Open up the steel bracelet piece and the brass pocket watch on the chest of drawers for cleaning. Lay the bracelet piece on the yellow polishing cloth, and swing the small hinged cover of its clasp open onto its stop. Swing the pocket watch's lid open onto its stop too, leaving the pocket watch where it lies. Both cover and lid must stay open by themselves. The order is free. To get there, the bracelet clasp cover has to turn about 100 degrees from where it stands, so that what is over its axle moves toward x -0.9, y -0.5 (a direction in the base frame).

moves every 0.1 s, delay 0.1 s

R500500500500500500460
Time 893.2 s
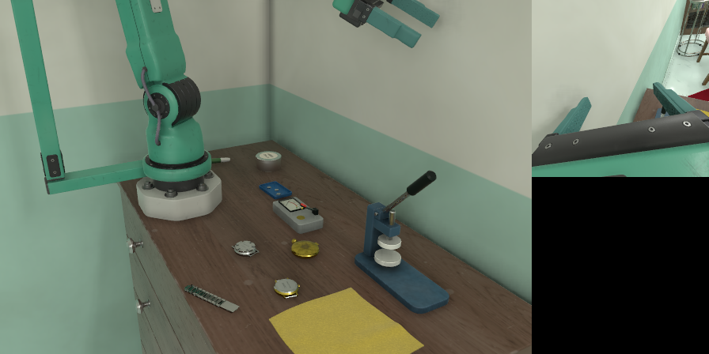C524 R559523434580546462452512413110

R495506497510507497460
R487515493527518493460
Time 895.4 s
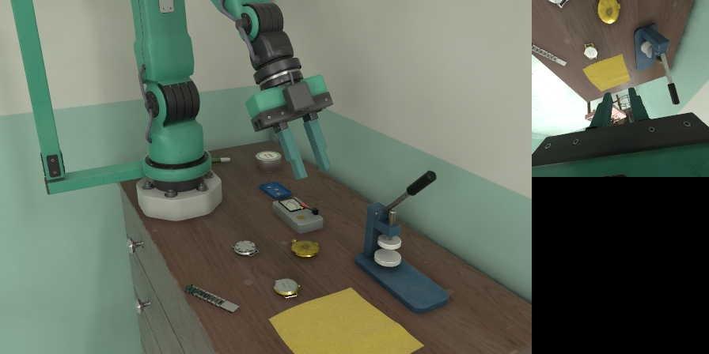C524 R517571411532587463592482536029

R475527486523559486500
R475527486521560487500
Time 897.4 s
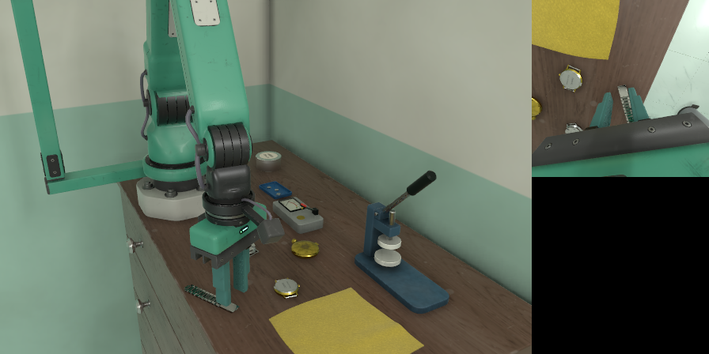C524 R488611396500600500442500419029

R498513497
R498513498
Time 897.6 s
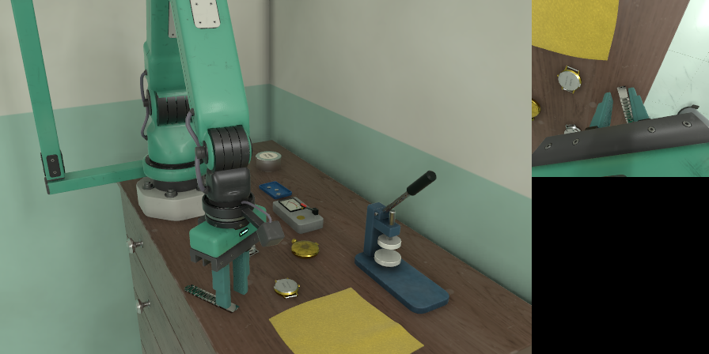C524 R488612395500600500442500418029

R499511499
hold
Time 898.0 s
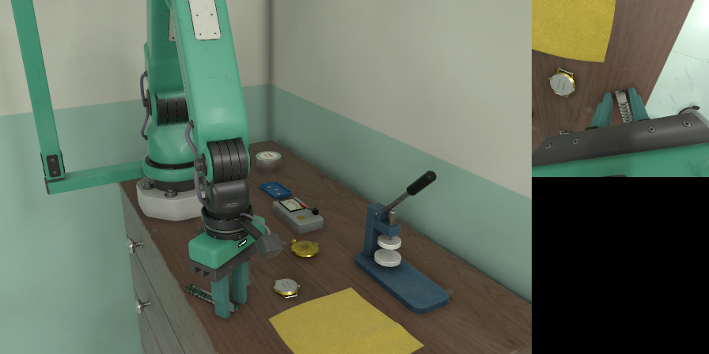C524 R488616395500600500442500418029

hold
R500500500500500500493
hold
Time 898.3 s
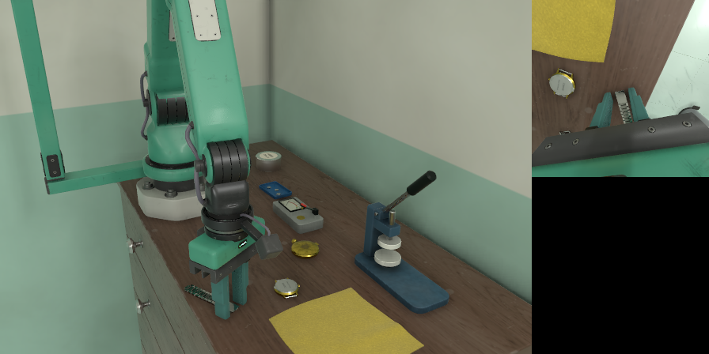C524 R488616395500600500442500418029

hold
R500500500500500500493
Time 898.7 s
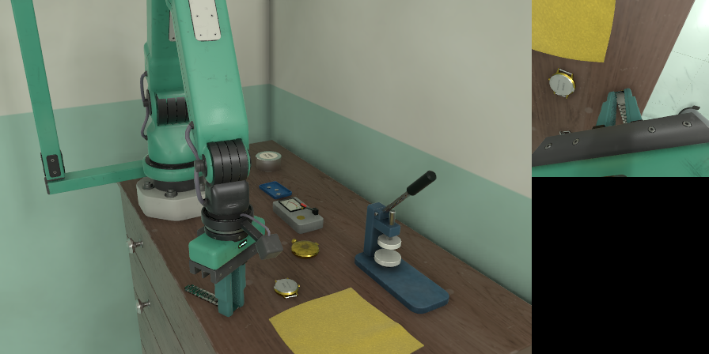C524 R488616395500600500442500418016

hold
R500500500500500500494
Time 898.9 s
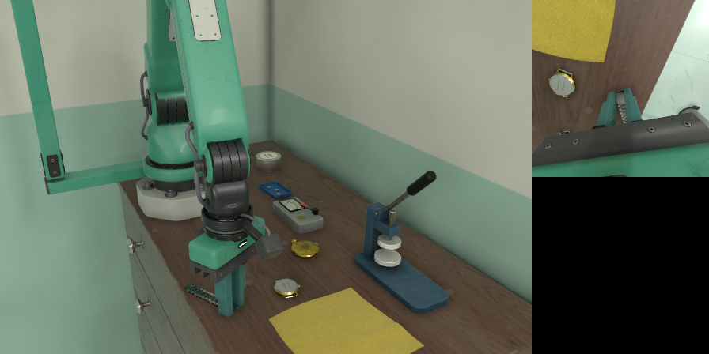C524 R488616395500600500442500418016

hold
R500497500498500499500
R500492500496500499500
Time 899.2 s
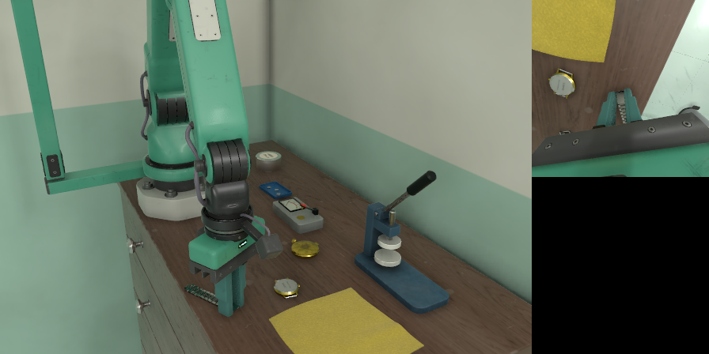C524 R488616395500600500442500418016

R500486500494500498500
R501481500492500497500
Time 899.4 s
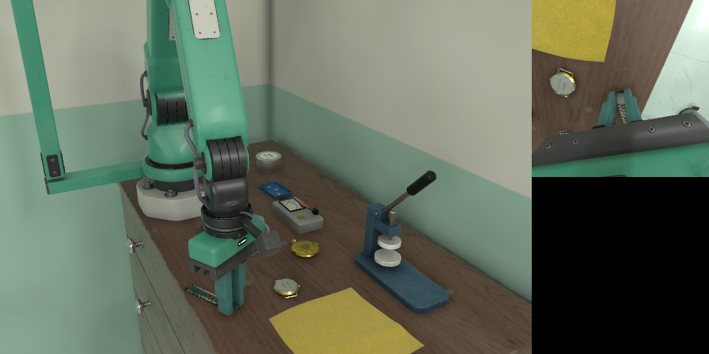C524 R488615395501600498442499418016

R502477500489500496500
R503474500486500495500
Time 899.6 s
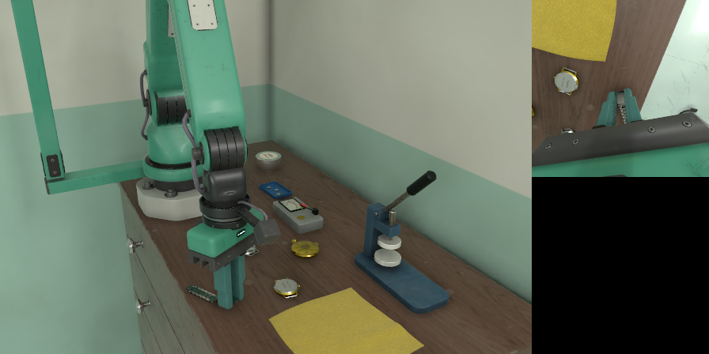C524 R488612395502600494442496419016

R505471499484500494500
R507470499483501493500
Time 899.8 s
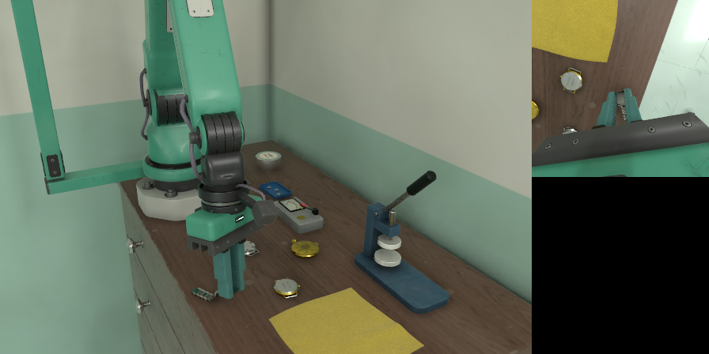C524 R488607395505599486442492419016

R510470499482501492500
R513473499482501491500
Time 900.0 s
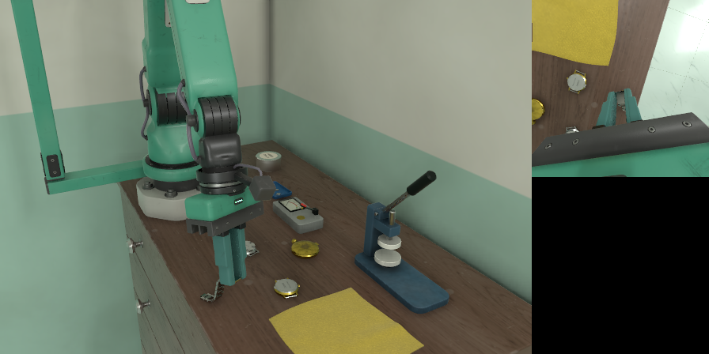C524 R489602395509597476441486420016

R517476498482502490500
R521479497483502488500
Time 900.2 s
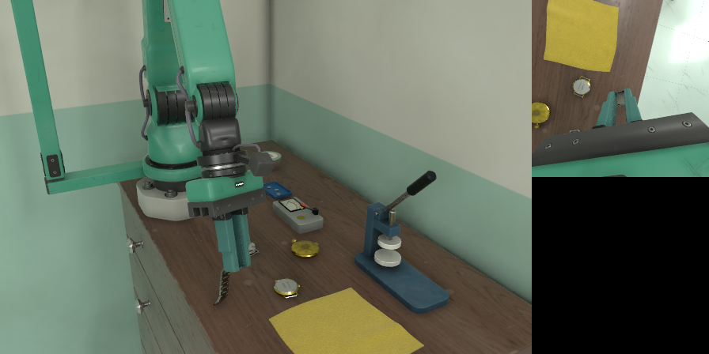C524 R491597394514593465440480423016

R526482496484502487500
R532486495486502486500
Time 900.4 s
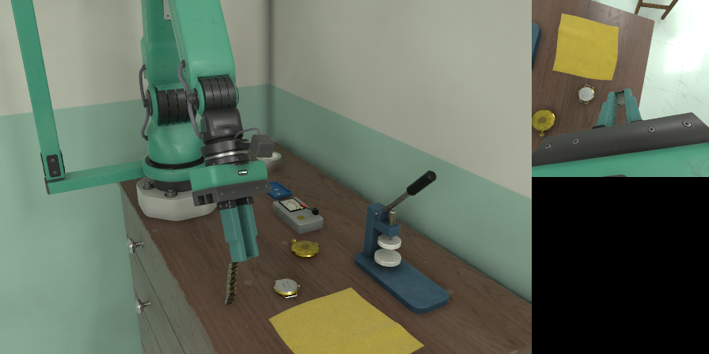C524 R495593394520587455437476426016

R536490495488502485500
R537495496491502485500
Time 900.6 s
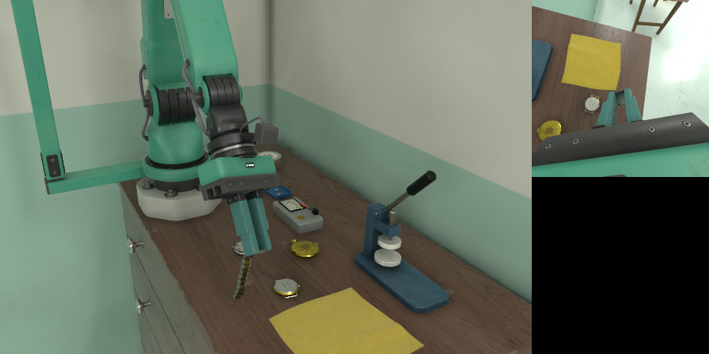C524 R500591393526581447434475429016

R536499496495502486500
R534501497497502488500
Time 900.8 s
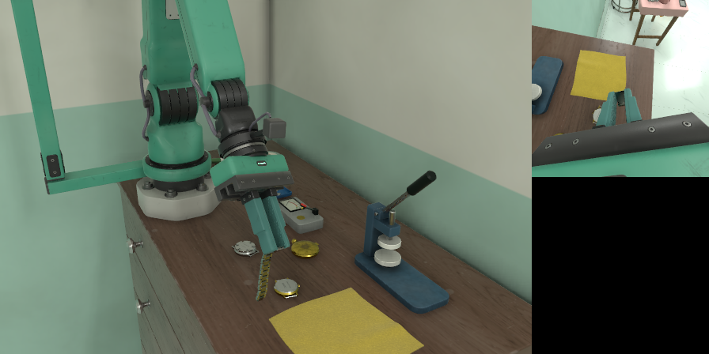C524 R506589392532575442431476431016

R530502497499502490500
R526503497500501492500
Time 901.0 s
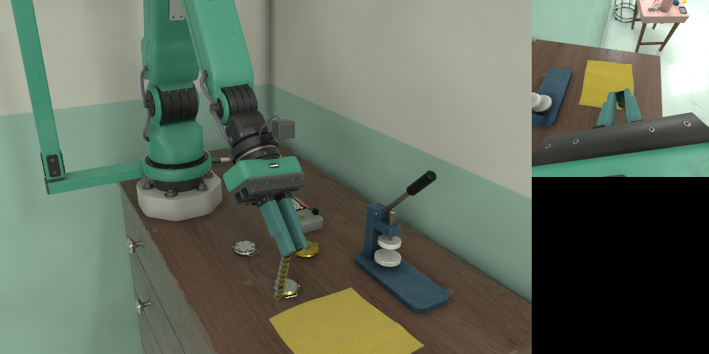C524 R512590391537571440429480433016

R522503497501501493500
R519504498501501495500
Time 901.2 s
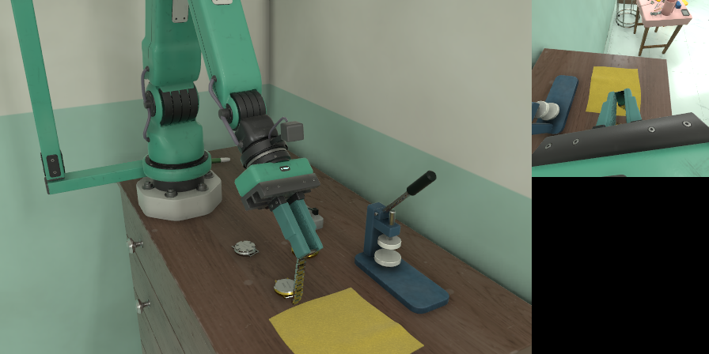C524 R517590390540569439427484434016

R513502499501501496500
hold
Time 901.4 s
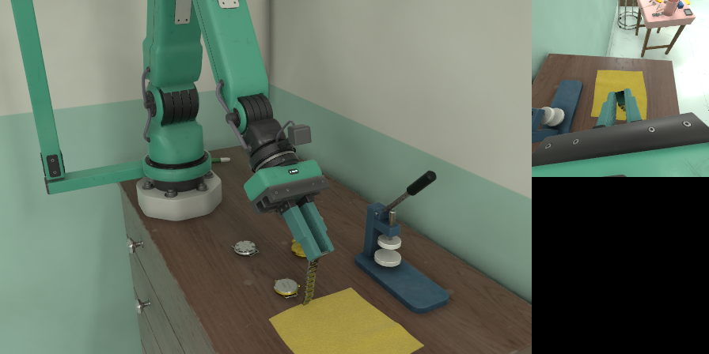C524 R520591390542567439426487434016

R503500500
hold
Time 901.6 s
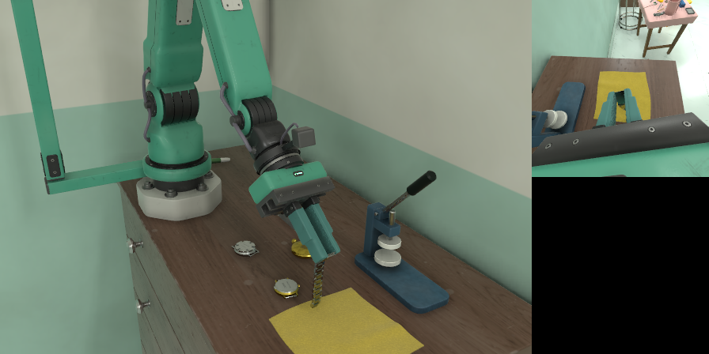C524 R522591390543567440425489434016

hold
hold
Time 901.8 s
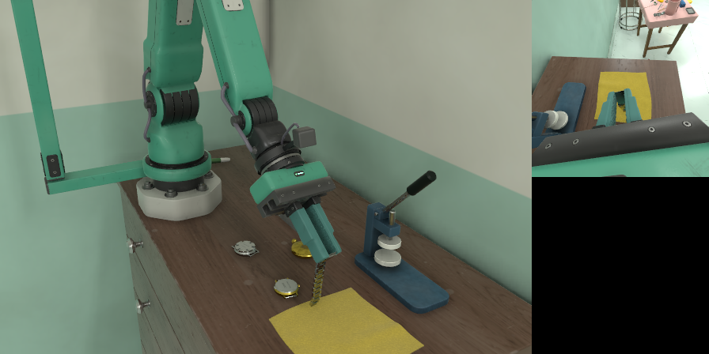C524 R522591390543567440425489434016

hold
hold
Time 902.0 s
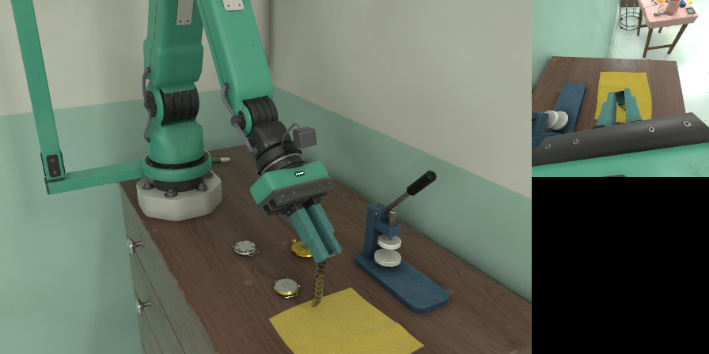C524 R522591390543567440425489434016

R500505499496500498500
R502510497493500495500
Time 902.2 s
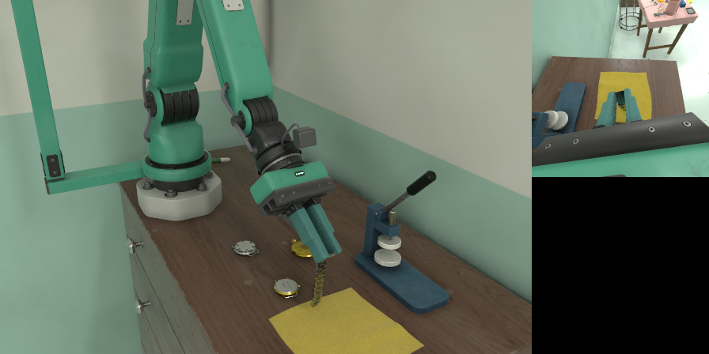C524 R522591390543567440426489434016

R504516494491500494500
R507519490491500493500
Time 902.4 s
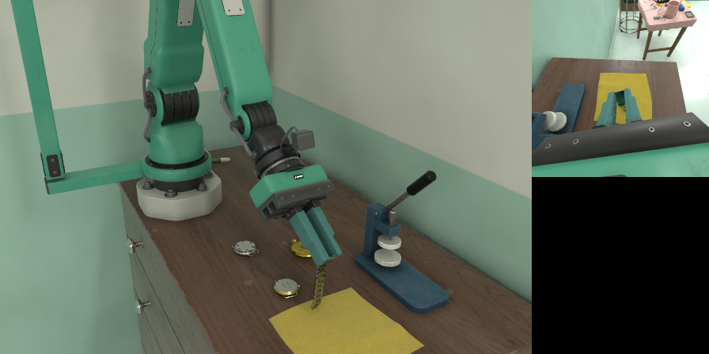C524 R522592389545564437425488435016

R511521485492500494500
R513521481494500495500
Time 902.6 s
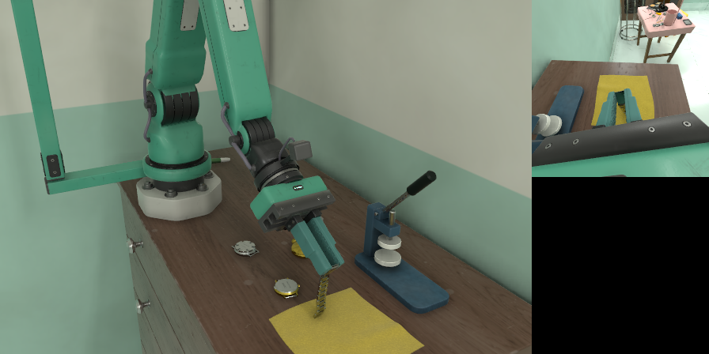C524 R523596388547558434425488435016

R515521480495500496500
R514520480495500497500
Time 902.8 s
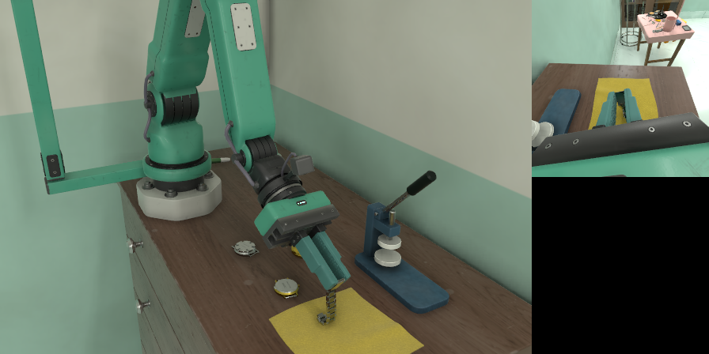C524 R525599385549554432424487436016

R513520481496500497500
R512518483496500498500
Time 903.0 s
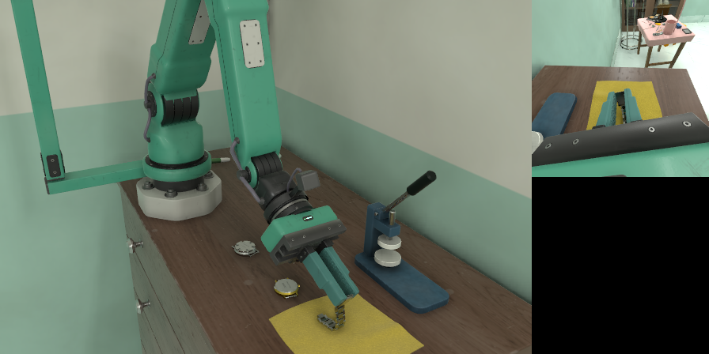C524 R528603381550551430424487436016

R509516487
R506514492499500499500
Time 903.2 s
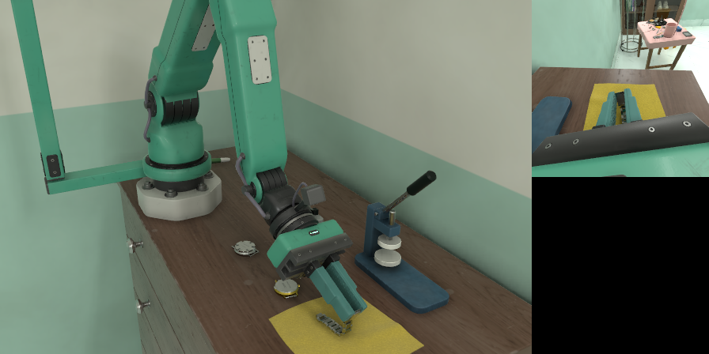C524 R530606378551548429424487437016

R503512496
R502509498
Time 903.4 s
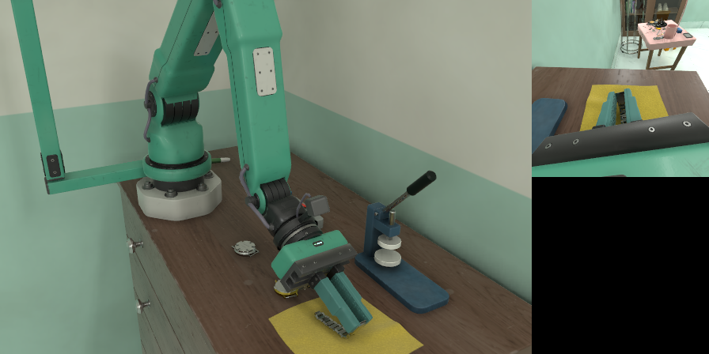C524 R531609376551547428424487437016

R501507499
R500507500500500500500
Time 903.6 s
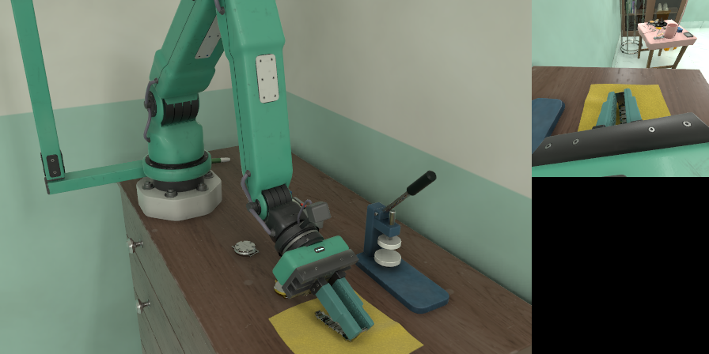C524 R532610375551547428424487437016

hold
hold
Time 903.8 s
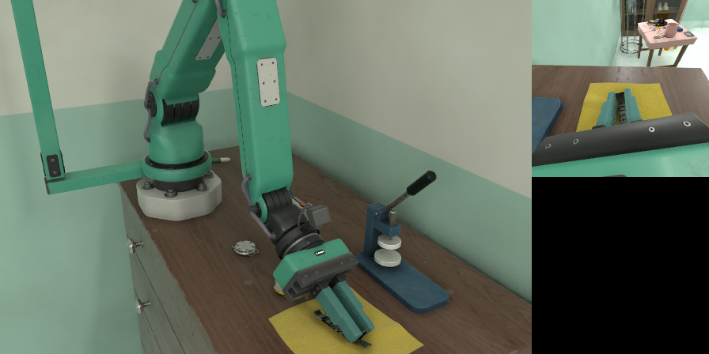C524 R532612375551547428424487437016

hold
R500500500500500500500
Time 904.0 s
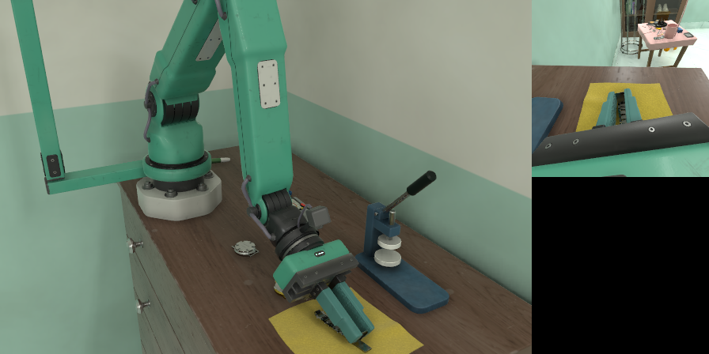C524 R532612375552546428424487437016

hold
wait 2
R500500500500500500510
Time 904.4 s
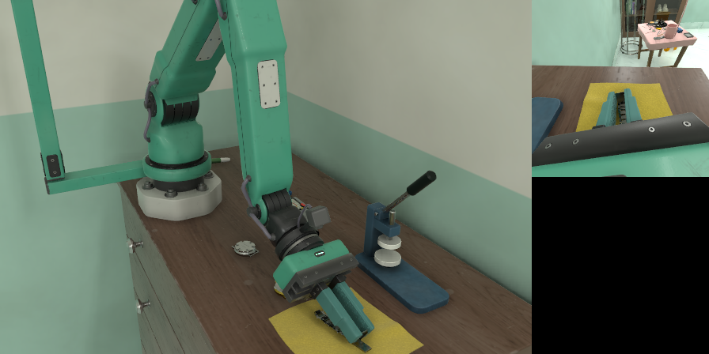C524 R532612375552546428424487437016

R500500500500500500509
hold
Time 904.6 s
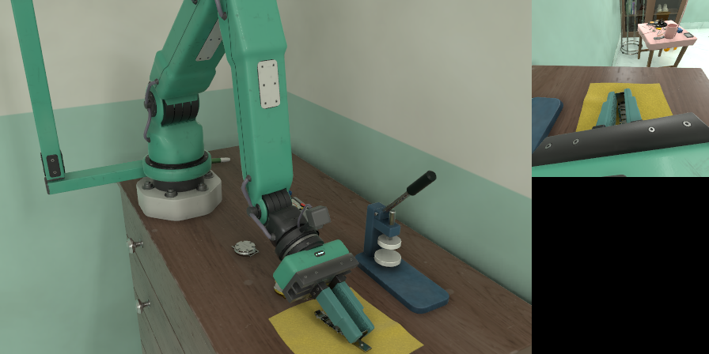C524 R532612375552546428424487437023

hold
hold
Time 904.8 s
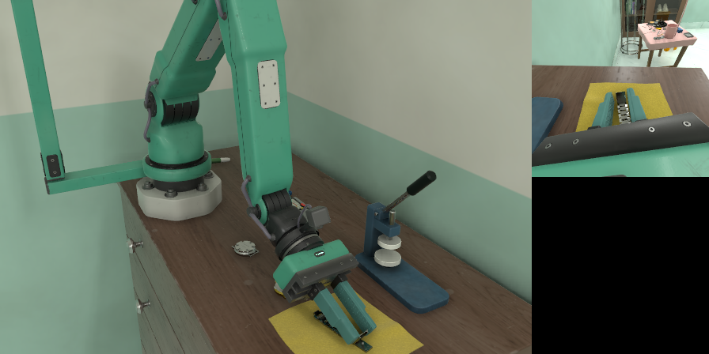C524 R532612375552546428424487437025

R501499498505500504500
R502498496512500509500
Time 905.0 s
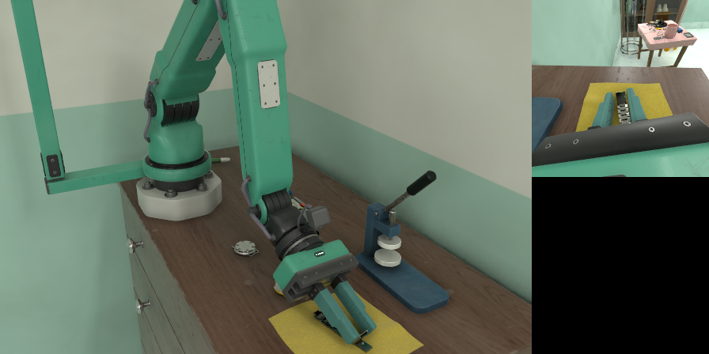C524 R532612375551547428424487437025

R504497494518500513500
R504497494521500515500
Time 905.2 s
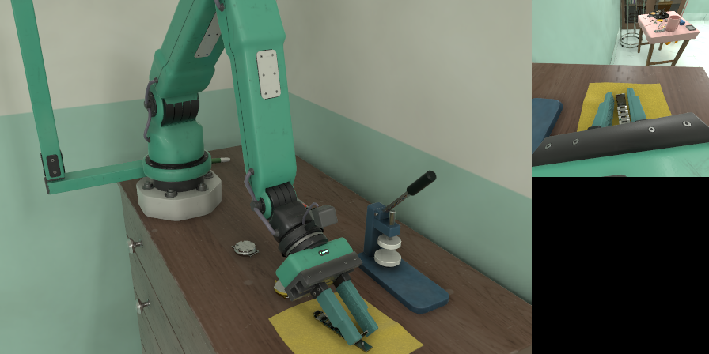C524 R533612374548555432424487436025

R505496494522500516500
R506497496523499517500
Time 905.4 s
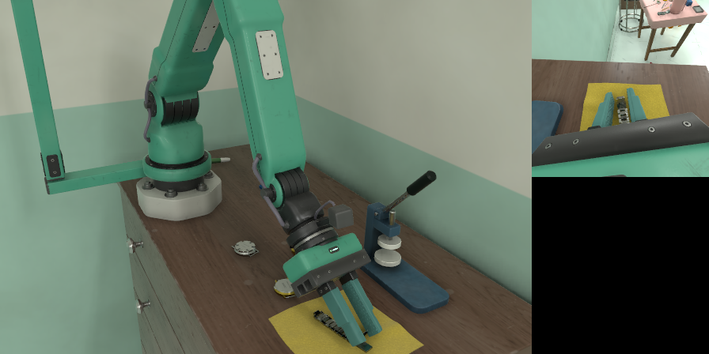C524 R533611373543568440425489434025

R508498498523499517500
R508500500524499518500
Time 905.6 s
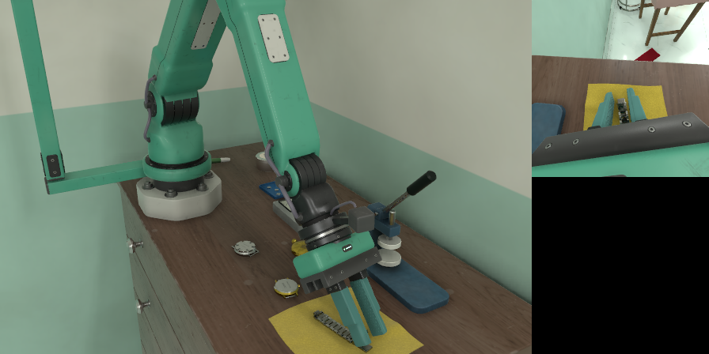C524 R535610372536579451427491432025

R508501504525498519500
R507502507525498519500
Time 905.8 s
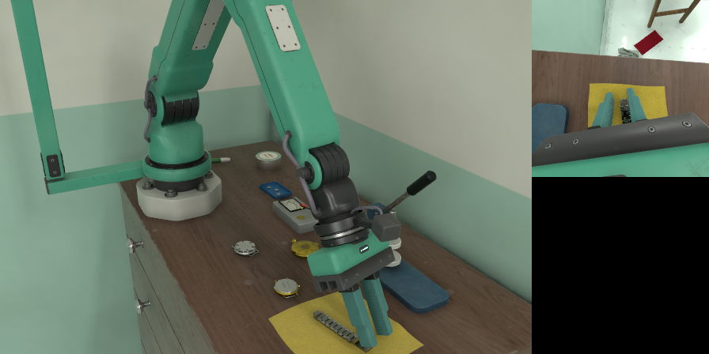C524 R536610372527589463428493431025

R503502510522498516500
R498502511517499513500
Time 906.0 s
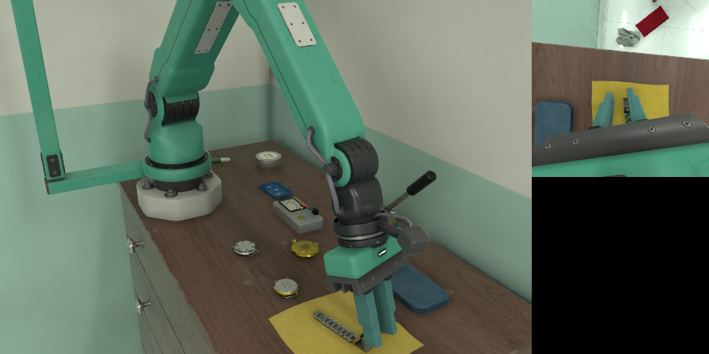C524 R538611373517596477430496429025

R494501512511500508500
R492501511506500505500
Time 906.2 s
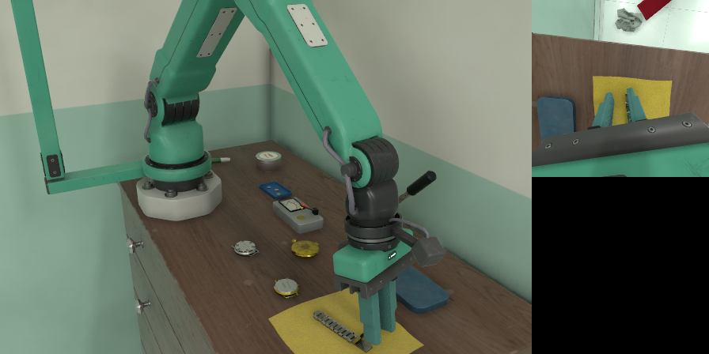C524 R537611375510599487431497428025

R492500510
R493500508
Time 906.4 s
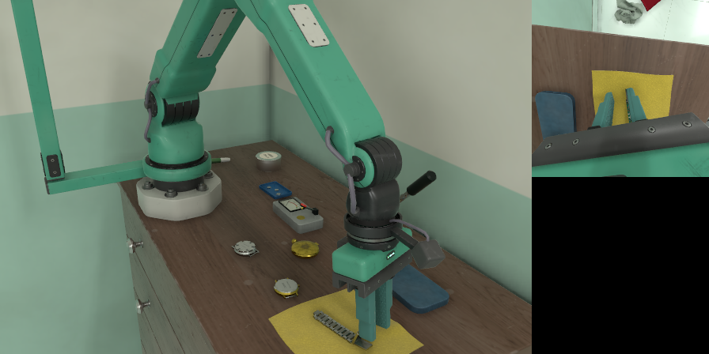C524 R536611377508599490431498428025

R495500506
R497501504
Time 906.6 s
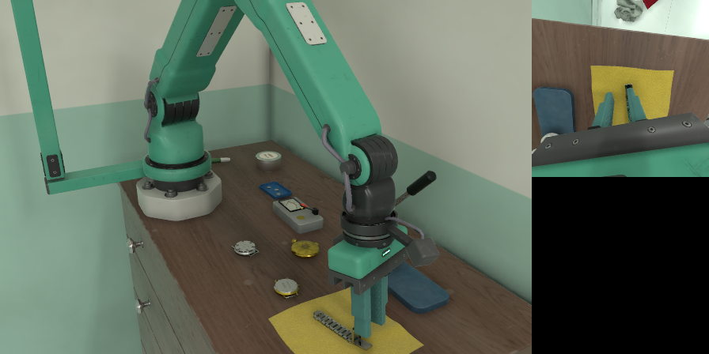C524 R535611379507599491431498428025

hold
hold
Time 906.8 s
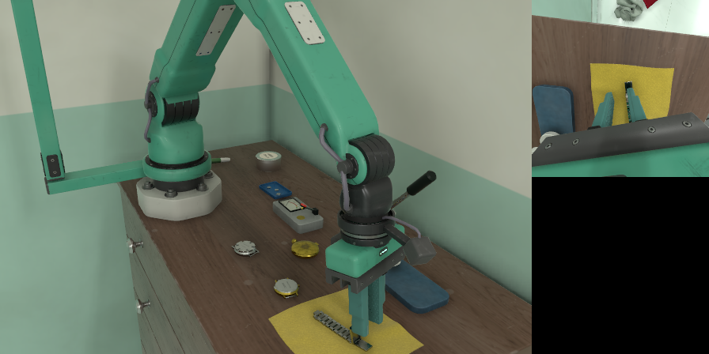C524 R534611379507599490431498428025

hold
hold
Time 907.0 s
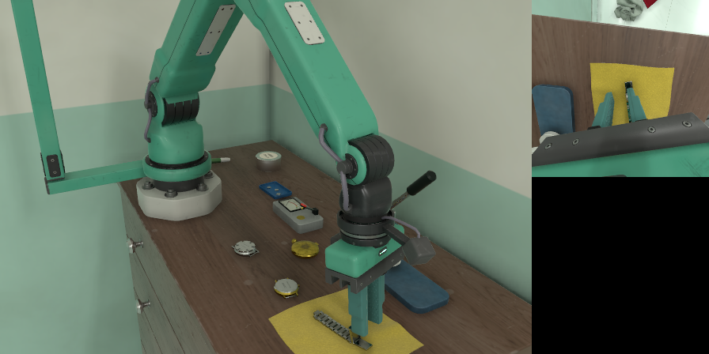C524 R534611379507599490431498428025

R501487499494500496516
R501476499488499491500
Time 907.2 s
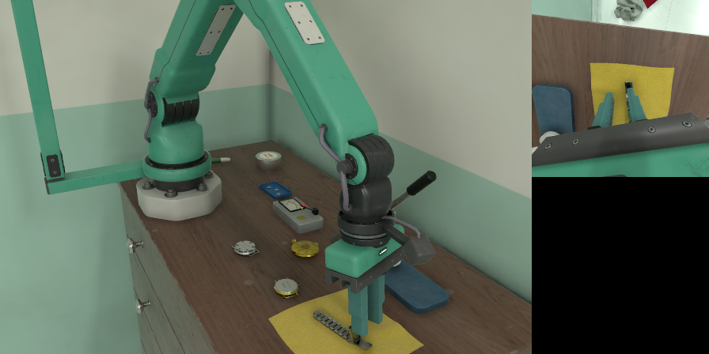C524 R534611379508599490431498428025

R497469506481492488500
R491470515477484488500
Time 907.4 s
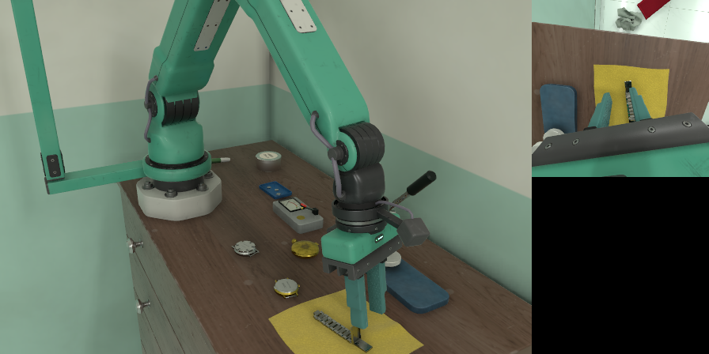C524 R534606379514597482431496428041

R487474525475476492500
R485478531476471498500
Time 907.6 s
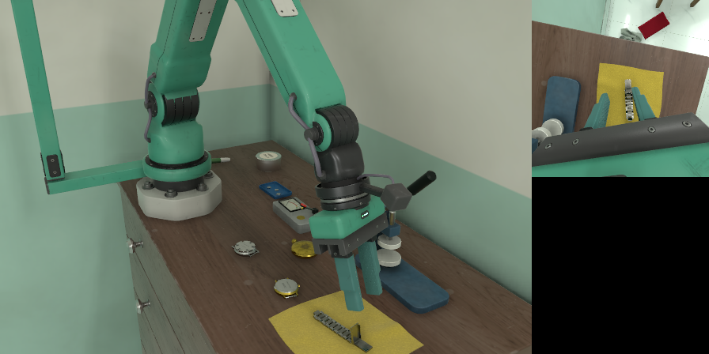C524 R532601382523593470439490422041

R486484536479467504500
R487487538482466508500
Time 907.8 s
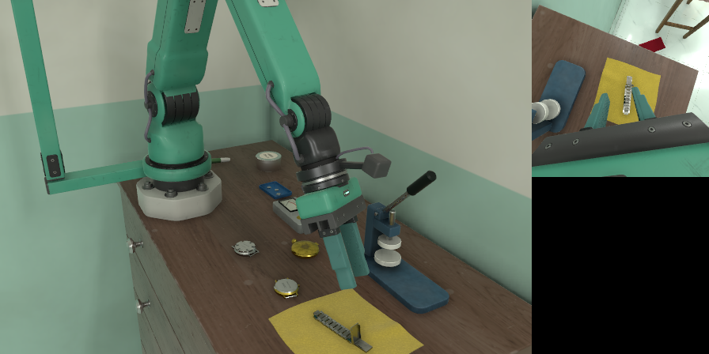C524 R530597388530587462454478414041

R488491539485465512500
R489494539488465515500
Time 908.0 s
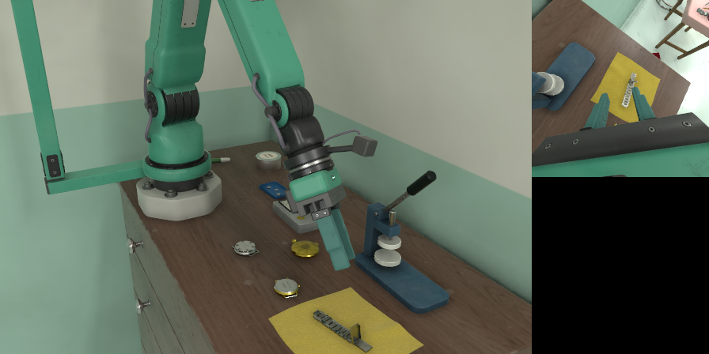C524 R528595395534585459474466410041

R490497539490465517500
R491499540493465518500
